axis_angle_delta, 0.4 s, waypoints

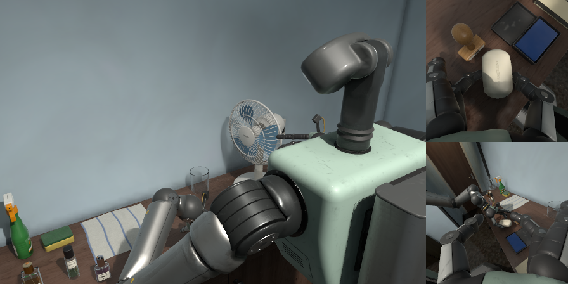R 416 -169 314, 38 92 -13, 89 -40 -22, 50, tips 0 -35 145, 23 103 129, 0 33 146, -23 103 129. L 494 78 47, 37 -47 -80, -78 -62 1, 49, tips 0 35 145, 23 -92 138, 0 -32 146, -23 -92 138. Camera -347 547 841, 78 -45 -43, -51 -86 -2

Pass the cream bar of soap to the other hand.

right position: 3.1 4.4 -2.0; rotation: 0.63 0.77 -0.11 3.2; gripper: 5.0; thumb: 0.0 0.0 0.0; index: 0.0 0.0 0.0; middle: 0.0 0.0 0.0; ring: 0.0 0.0 0.0
left position: -0.4 0.6 4.6; rotation: -0.21 -0.73 -0.65 15.8; gripper: 3.5; thumb: 0.0 -1.7 -0.4; index: 0.0 1.1 0.6; middle: 0.0 2.5 -0.7; ring: 0.0 1.1 0.6
